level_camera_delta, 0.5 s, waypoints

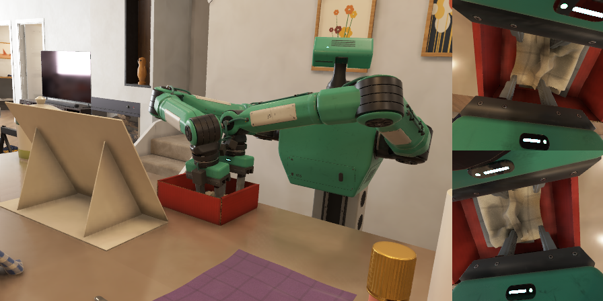R -22 341 951, 13 98 18, 81 0 -58, 47. L 30 338 1021, -3 100 -4, -81 0 58, 47. Base. Camera 1286, 1 20 98, 100 -6 0

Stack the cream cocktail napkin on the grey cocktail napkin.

R493390490 L501389501500500500500 B500500500
